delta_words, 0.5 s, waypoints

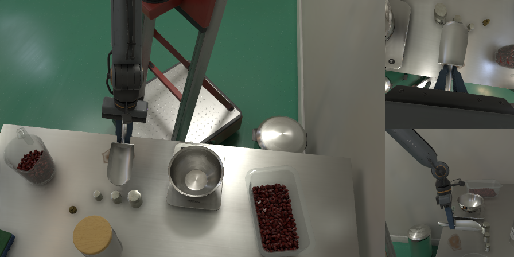R -237 1124 613, -17 97 -19, -98 -17 4, 16. Camera 1205, -1 86 50, 100 1 0

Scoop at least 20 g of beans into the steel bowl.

R right 49 up 65 near 56 tipaway 8 ccw 23 tipleft 6 close 16
